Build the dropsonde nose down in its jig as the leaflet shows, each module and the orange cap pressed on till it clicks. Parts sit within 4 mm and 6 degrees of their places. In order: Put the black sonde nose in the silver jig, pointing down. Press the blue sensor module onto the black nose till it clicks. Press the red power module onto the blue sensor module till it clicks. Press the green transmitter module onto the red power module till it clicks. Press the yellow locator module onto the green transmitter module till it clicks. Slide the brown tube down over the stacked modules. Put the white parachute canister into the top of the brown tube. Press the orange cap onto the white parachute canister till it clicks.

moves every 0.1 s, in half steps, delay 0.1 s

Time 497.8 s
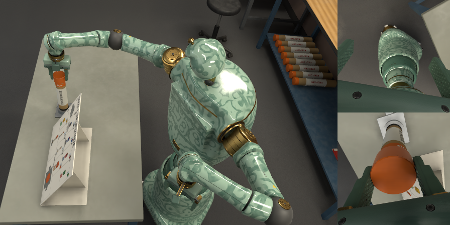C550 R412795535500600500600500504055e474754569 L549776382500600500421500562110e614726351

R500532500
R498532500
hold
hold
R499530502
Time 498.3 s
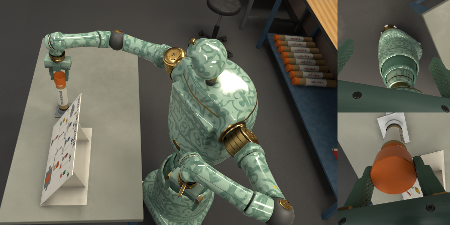C550 R412796535499600500600501504055e474755569 L550776381500600500421500562110e614726351

R499520502
R499508502
R499498502
R500488502
R502484501
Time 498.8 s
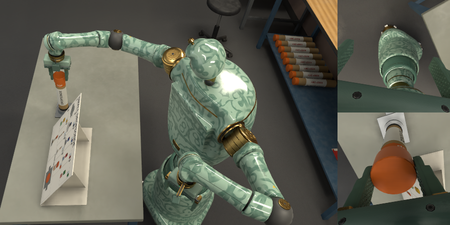C550 R412795535500600500600500504055e474755569 L549776382500600500421500562110e614727351

R502488500
hold
hold
hold
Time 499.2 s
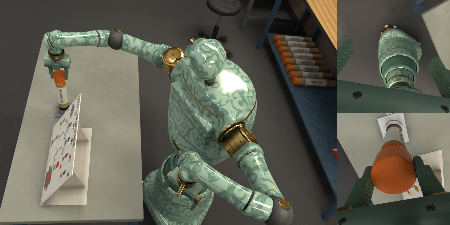C550 R412794535500600500600500504055e474754569 L549776382500600500421500562110e614726351

hold
R502506500
R500514500500500500525
R500512500
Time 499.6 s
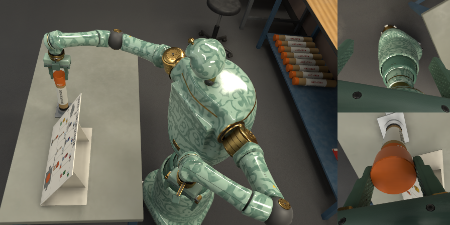C550 R412795535500600500600500504056e474754569 L549776382500600500421500562110e614726351

hold
R502500500
R502494501
R500472502
R500444502
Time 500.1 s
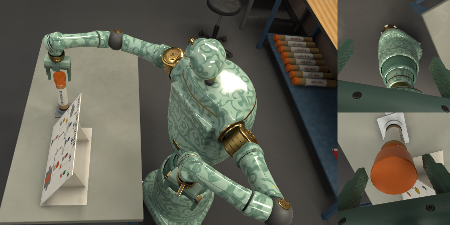C550 R412795535500600500600500504080e474754569 L549776382500600500421500562110e614726351

R500420508
R501412518
R495428547
R493452576
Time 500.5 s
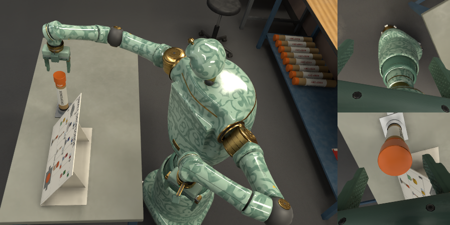C550 R412781537500600500600500504080e473748568 L549776382500600500421500562110e614726351

R491472593
R491482593
R491488579
R493492562
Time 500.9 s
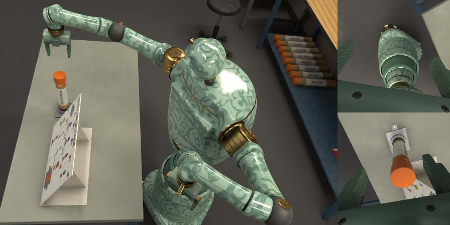C550 R410774554500600499600500504080e475744571 L549776382500600500421500562110e614726351

R496496534
hold
hold
hold
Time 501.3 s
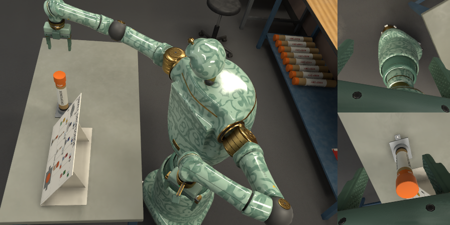C550 R409772563500600500600500504080e475744572 L549776382500600500421500562110e614726351

hold
hold
hold
hold
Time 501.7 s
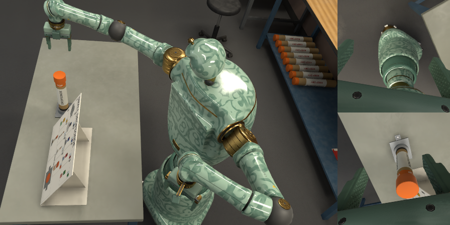C550 R409773563500600500600500504080e475744572 L549776382500600500421500562110e614726351

hold
hold
hold
hold
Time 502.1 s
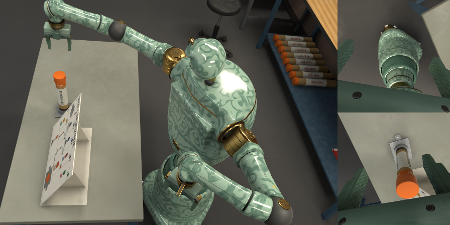C550 R409773563500600500600500504080e475744572 L549776382500600500421500562110e614726351

done
